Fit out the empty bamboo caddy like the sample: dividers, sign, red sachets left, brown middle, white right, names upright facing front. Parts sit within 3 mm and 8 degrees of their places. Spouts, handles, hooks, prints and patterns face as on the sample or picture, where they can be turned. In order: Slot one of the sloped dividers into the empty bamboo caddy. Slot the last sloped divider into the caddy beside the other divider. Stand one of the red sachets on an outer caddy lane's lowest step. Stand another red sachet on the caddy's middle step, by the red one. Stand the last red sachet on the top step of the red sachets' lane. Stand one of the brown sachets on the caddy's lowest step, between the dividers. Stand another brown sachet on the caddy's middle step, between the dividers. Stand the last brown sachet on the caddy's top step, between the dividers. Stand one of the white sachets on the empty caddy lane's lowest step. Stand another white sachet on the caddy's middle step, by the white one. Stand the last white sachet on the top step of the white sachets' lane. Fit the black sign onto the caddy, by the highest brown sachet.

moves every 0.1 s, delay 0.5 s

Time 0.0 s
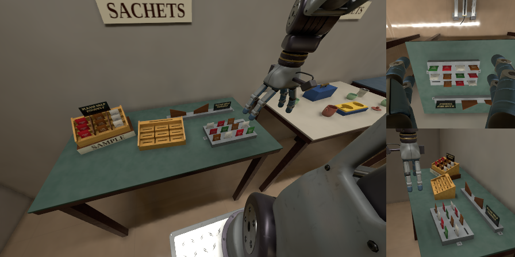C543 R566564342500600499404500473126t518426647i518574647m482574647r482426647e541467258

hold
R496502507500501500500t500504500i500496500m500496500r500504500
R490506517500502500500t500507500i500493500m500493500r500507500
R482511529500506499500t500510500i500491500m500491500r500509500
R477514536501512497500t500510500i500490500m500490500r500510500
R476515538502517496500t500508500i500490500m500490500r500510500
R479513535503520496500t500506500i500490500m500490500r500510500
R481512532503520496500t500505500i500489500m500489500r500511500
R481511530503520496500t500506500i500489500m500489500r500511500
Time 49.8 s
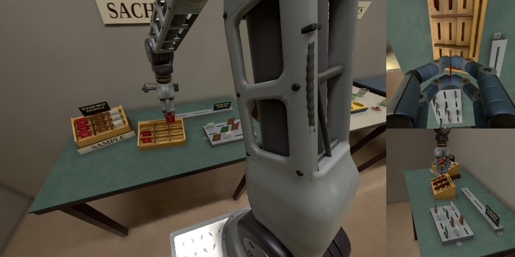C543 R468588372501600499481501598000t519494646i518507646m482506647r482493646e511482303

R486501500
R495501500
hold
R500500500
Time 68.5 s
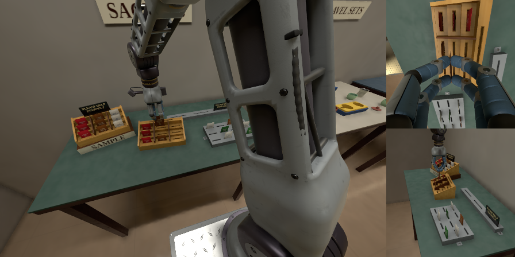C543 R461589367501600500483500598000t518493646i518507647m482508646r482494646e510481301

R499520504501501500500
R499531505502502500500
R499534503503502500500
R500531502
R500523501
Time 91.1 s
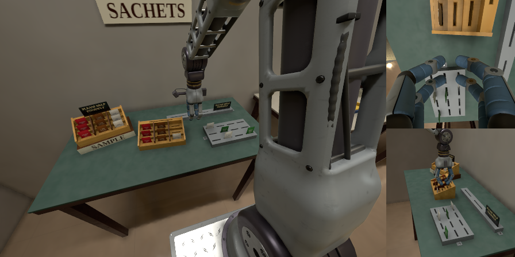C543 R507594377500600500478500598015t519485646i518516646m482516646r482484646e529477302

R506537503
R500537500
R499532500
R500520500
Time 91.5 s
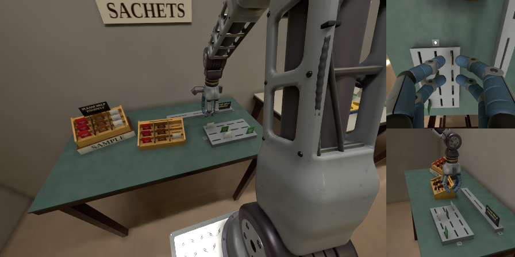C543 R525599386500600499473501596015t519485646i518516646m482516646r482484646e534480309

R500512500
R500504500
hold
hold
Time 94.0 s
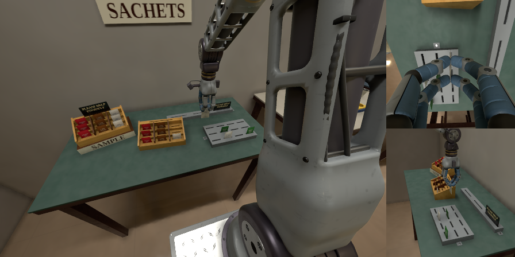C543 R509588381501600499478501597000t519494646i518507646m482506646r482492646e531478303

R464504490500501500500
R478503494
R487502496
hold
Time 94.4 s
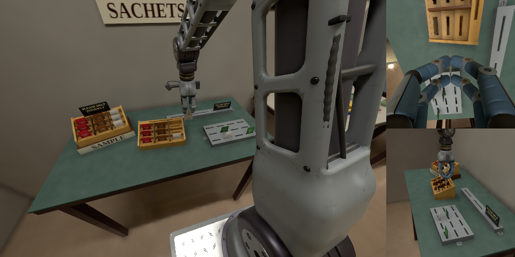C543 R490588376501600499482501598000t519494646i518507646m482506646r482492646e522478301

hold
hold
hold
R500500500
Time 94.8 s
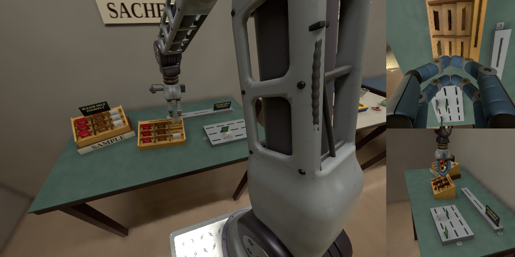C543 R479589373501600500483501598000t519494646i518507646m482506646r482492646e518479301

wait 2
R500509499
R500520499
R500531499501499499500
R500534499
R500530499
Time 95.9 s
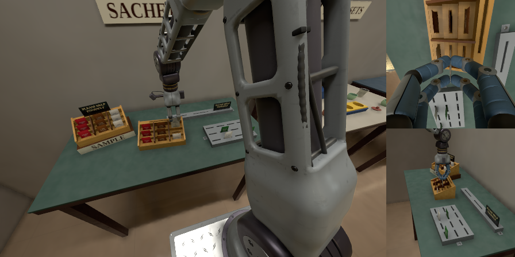C543 R479599373501600500482500598000t519494646i518507646m482506646r482492646e515481305

R500509500
R500504500
hold
hold
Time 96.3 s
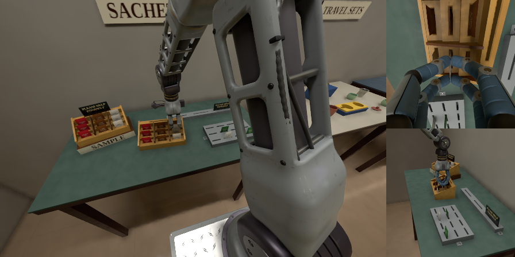C543 R479608372502600500482500598000t519494646i518507646m482506646r482492646e513484309

hold
R500500500t500503499i500496498m500495498r500504498
R500501500t499500500i500499500m500499500r500501500
Rt500499500i500501500m500501500r500499500
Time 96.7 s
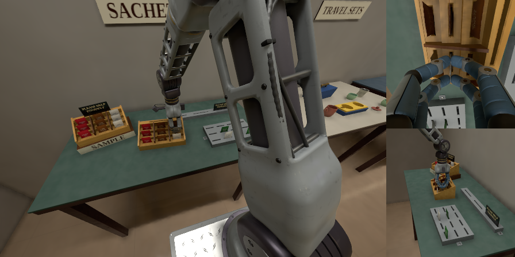C543 R479611372502600500482500598000t519494646i518507646m482506646r482492646e513485310

hold
Rt500499500i500501500m500501500r500499500
Rt500499500i500501500m500501500r500499500
Rt500495500i500505500m500505500r500495500
R500498500t500493500i500507500m500508500r500493500
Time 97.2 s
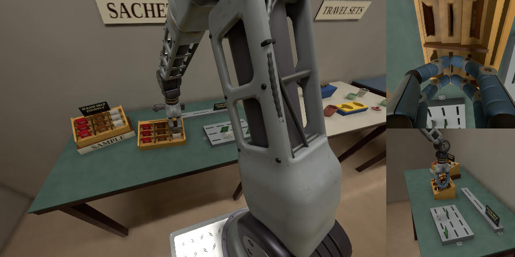C543 R479611372501600500482500598000t518492647i518508646m482507647r482491647e512485310

R500488500r500495500
R501476500
R504469500
R509470499500499500500
R525477498
R541484497500499500500
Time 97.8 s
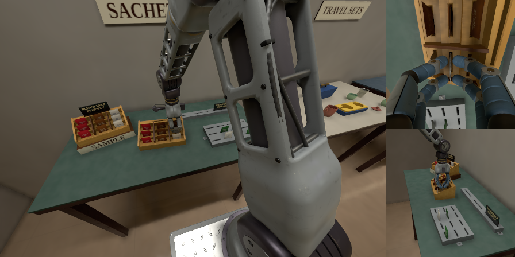C543 R479610372501600500482500598012t519486647i518514646m482513647r482486646e513485310

R554491496500499500500
R557495495500498500500
R559498495499498500500
R559500496499498500500
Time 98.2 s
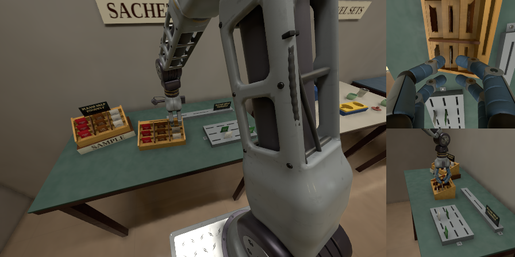C543 R481599372501600501481499598015t519485647i518516646m482516647r482484647e518480303

R559500496499498500500
R558501496500498500500
R558502495500498499500
R558504496500498499500
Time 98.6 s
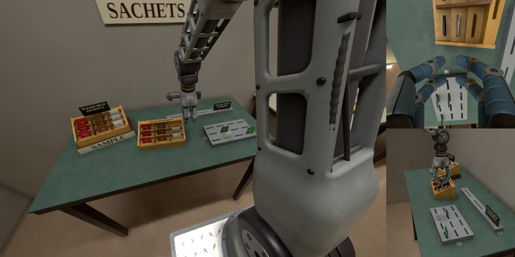C543 R502595370501600501479499598015t519485647i518516646m482516647r482484647e528476298

R554508496499498499500
R546514497
R529524497
R514532499
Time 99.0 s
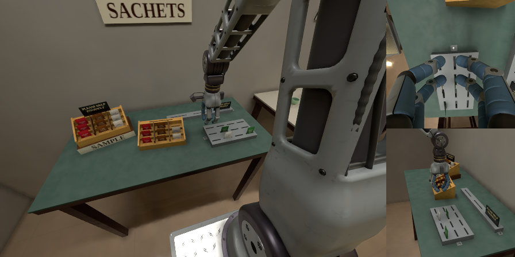C543 R526596369499600500476500597015t519484647i518516646m482516647r482484647e537474295

R503535500500499500500
R500533500
R499523500
R500513501
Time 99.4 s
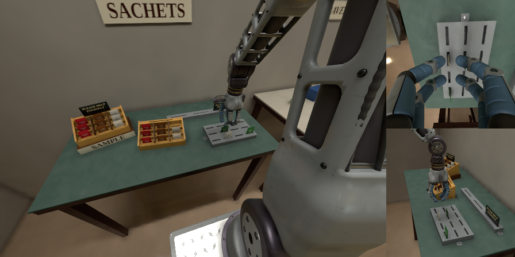C543 R546600367500600499474501597015t519484647i518516646m482516647r482484647e543475297

R500505500
R500502500
hold
hold
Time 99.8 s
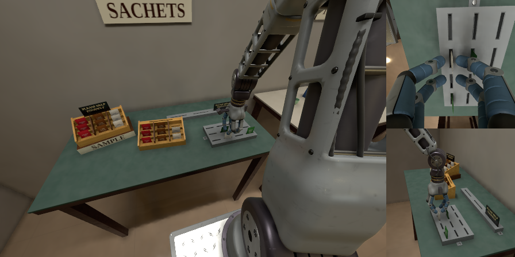C543 R547613366500600499473501596015t519484647i518516646m482516647r482484647e544479306

Rt500503500i500497500m500496500r500503500
R500501500t500505500i500495500m500495500r500505500
Rt500505500m500494500
Rt500505500i500495500m500494500r500505500
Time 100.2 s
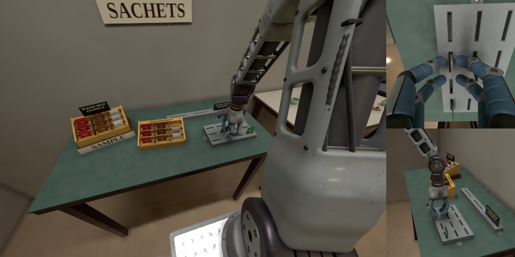C543 R547615367500600499473501596015t519484647i518516646m482516647r482484647e544479307

R500499500t500505500i500495500m500494500r500505500
R500498500t500505500i500495500m500494500r500505500
R500497500t500504500i500495500r500505500
R500495500t500502499i500497498m500496498r500504498
R500487500t500505497i500492496m500491495r500509496
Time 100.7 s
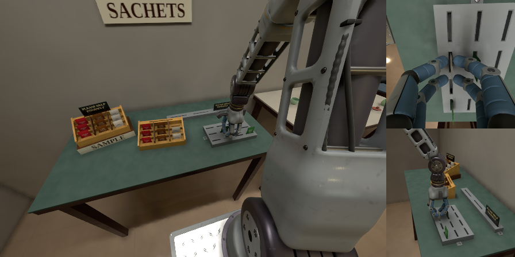C543 R547615367500600499473501596005t519490647i518511647m482510647r482489647e544479307

R500477500t500507496i500490495m500488494r500510495
R499464500m500489495r500510495
R497455501500496500500t500506497
R488455502500485500500
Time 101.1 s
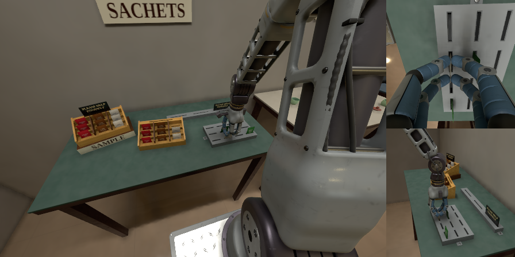C543 R547614367500600499473501596000t519493647i518508647m482507648r482492647e544479307

R479462504500472500500
R472474506500463500500
R471483506500459500500
R470491506500457500500
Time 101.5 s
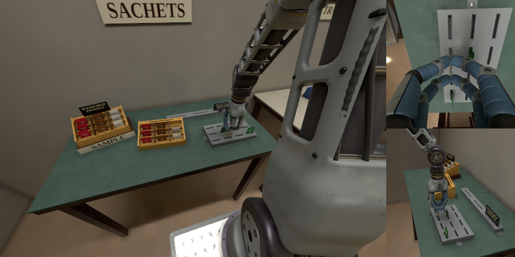C543 R547601367500600499472501596000t519494646i518508646m482506647r482493646e543475297

R470493506500457500500
R469496506500457500500
R469497506500457500500
R469499506500457500500
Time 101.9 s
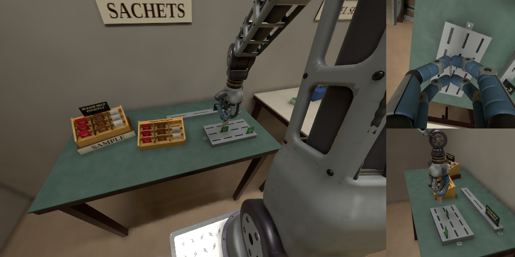C543 R537590369500600499433501574000t519494646i518508646m482506647r482493646e540473292

R469500506500458500500
R469500507500458501500
R470500506500457501500
R470500506500457501500
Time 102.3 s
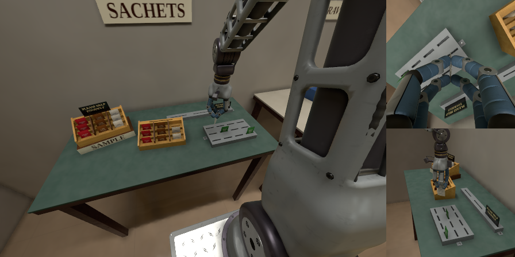C543 R525587371501600500403501523000t519494646i518508646m482506647r482493646e536473293

R469500506500457500500
R469500507500457500500
R469501506500457500500
R469501506500458501500
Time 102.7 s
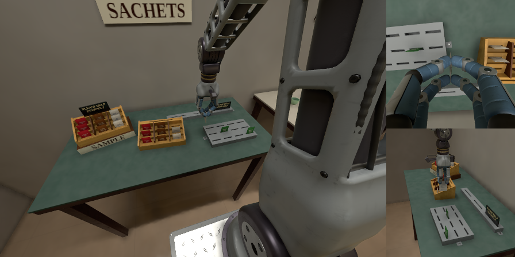C543 R513587374500600499406500465000t519494646i518508646m482506647r482493646e532475296

R469502506500458501500
R467502507500457500500
R465502507501458500500
R465503507501467500500
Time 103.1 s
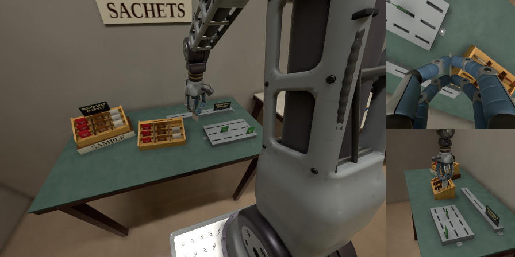C543 R501587376500600499442500419000t519494646i518508646m482506647r482493646e527477300

R468503506500478500500
R477503505500489500500
R486502503
hold
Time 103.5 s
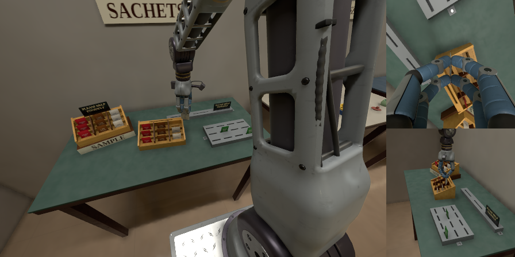C543 R488588379500600499496499400000t519494646i518508646m482506647r482493646e521480304

R498500500
hold
hold
hold
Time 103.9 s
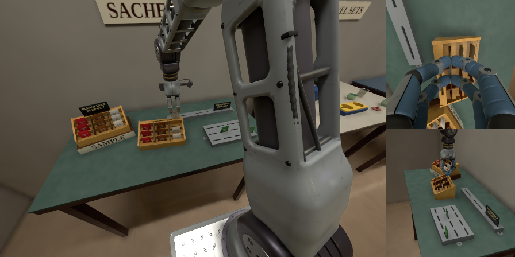C543 R478589381501600500517499401000t519494646i518508646m482506647r482493646e516482307

R500512500500497500500
R500524499500495500500
R500531499499496500500
R500528499500497500500
R500527500
R500524500
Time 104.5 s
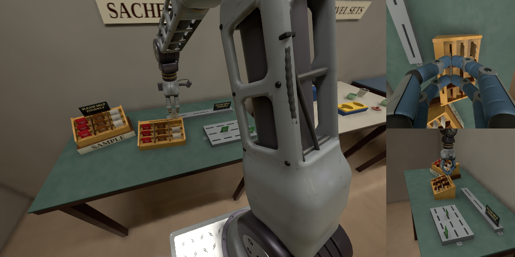C543 R477590381500600500518500402000t519494646i518508646m482506647r482493646e516483308

R500517500
R500511500
hold
R500502500
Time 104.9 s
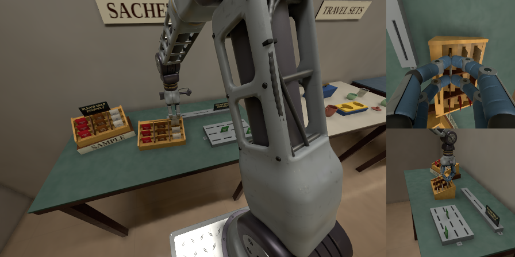C543 R477603381501600499523499403000t519494646i518508646m482506647r482493646e513486312

hold
hold
hold
Rt500503499i500495498m500495498r500505498
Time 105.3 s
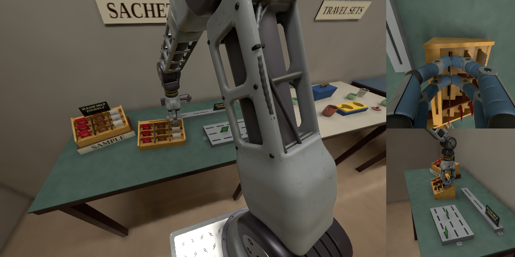C543 R478607381501600499523499403000t519494646i518508646m482506647r482493646e512488314

Rt500501500i500499500m500499500r500501500
R500501500t500499500i500501500m500501500r500499500
hold
Rt500499499i500501499m500501499r500499499
Rt500499500i500501500m500501500
Rt500495500i500505500m500505500r500495500
R500498500t500491500i500508500m500509500r500492500
R500487500t500490500i500509500m500510500r500491500
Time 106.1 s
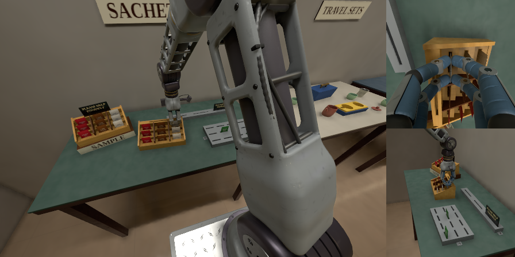C543 R478608381501600499523499403000t519493647i518509647m482508647r482491647e512488314

R500475500i500505500
R502466501
R506467504500502500500i500501500
R519473514500511500500
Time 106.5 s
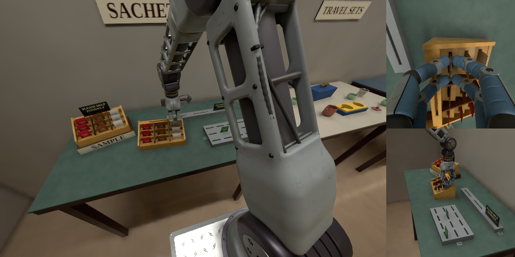C543 R478608381501600499523499403007t519489646i518512646m482511647r482488646e512488314

R531482524499522500500
R537490528499533500500
R535495526500540500500
R533498524501544500500
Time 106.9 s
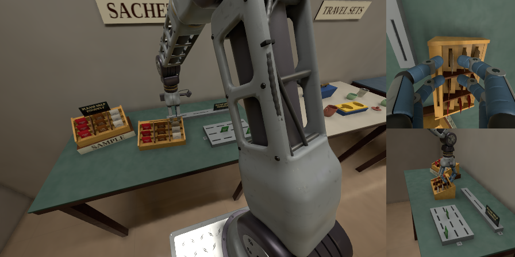C543 R478598381500600500523500403021t519481646i518518646m482519647r482481646e515484310

R532500523500545500500
R531500523500545500500
R531500523500545500500
R531499524501544500500
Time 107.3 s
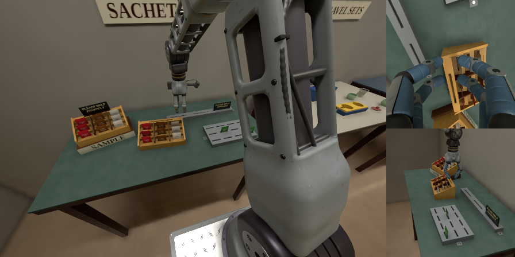C543 R491591391500600499482499402022t519481646i518519646m482519647r482481646e521485313

R531500524500544500500
R532500523500544500500
R532501523500545500500
R531500523500545499500
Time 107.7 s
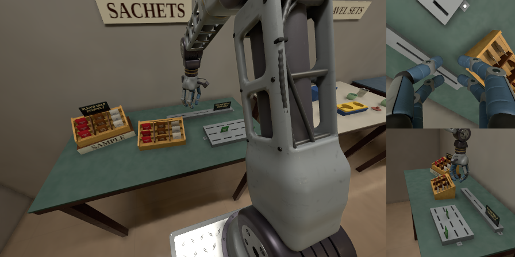C543 R504590400500600499428499431022t519481646i518519646m482519647r482481646e526487318

R530500523500545499500
R531500523500545500500
R532501523500545500500
R531501523500544500500
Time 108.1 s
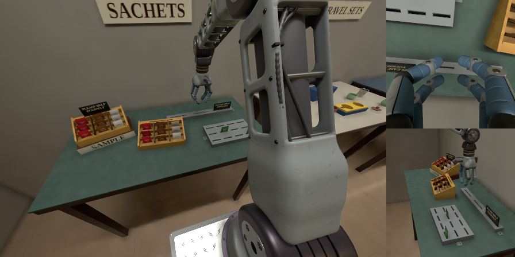C543 R515591408499600500403499477022t519481646i518519646m482519647r482481646e531490324

R531501523500544500500
R533502525500545500500
R534506526500543500500
R534512526500535500500
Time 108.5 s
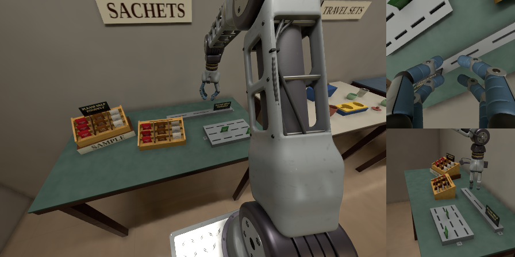C543 R527591417500600500408500538022t519481646i518519646m482519647r482481646e536495330

R532518523500524500500
R521530515500513500500
R509539507
R500542501
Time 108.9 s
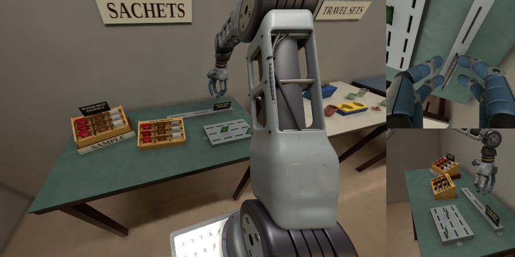C543 R542592428500600499453501588022t519481646i518519646m482519647r482481646e542503338

R500537500
R500525500
R500514500
R500506500
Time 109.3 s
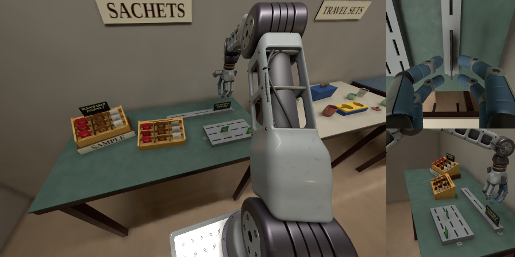C543 R551600435500600499474501597022t519481646i518519646m482519647r482481646e546512345

hold
hold
hold
Rt500503500i500497500m500496499r500503500
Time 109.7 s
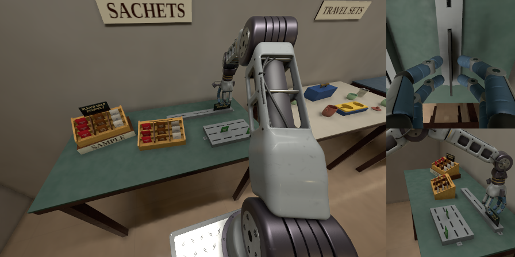C543 R551613435500600499474501597022t519481646i518519646m482519647r482481646e546516348

R500501500t500504500i500495500m500494499r500504500
Rt500504500m500495500
Rt500504500i500495500m500496500r500504500
Rt500504500i500495500m500496500r500504500
Rt500504500i500495500m500495500r500504500
Rt500504500i500495500m500495500r500504500
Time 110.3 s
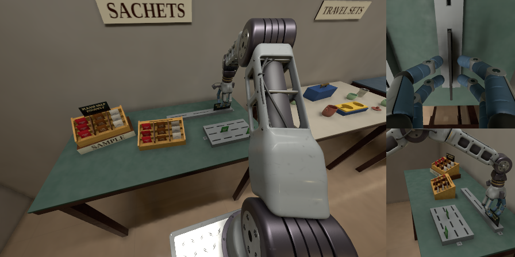C543 R551614435500600499474501597019t519483646i518518646m482517647r482482646e546516348

Rt500504500i500495500m500495500r500504500
Rt500504500i500495500m500495500r500504500
Rt500499500i500500499m500499500r500505500
R500499500t500505497i500491496m500492496r500507497
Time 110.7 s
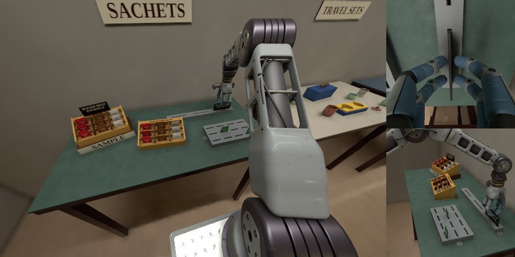C543 R551614435500600499474501597007t519488646i518511647m482511646r482487646e546516348

R500497500t500512494i500483491m500483491r500515492
R500487500t500517492i500477488m500477487r500521488
R499475499
R498460498
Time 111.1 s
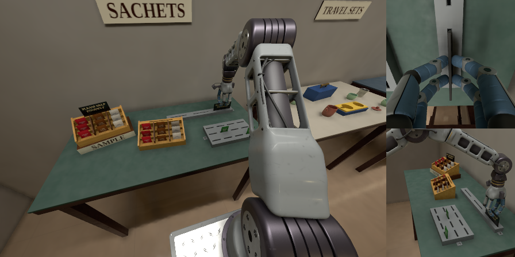C543 R551614435500600499474501597002t519490647i518509647m482508647r482490647e546516348

R494452496t500514493
R482451491
R468459484500501500500
R456472476
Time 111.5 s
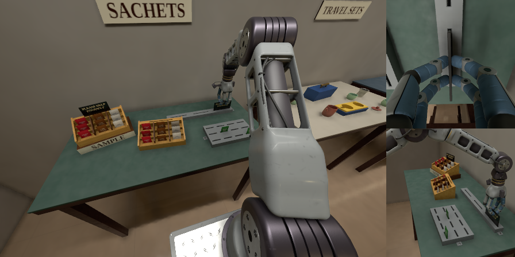C543 R551609435500600499474501597000t519492646i518507646m482507646r482492646e546514346

R450484472500502500500
R446493471
R446497471500502500500
R446499471499502500500
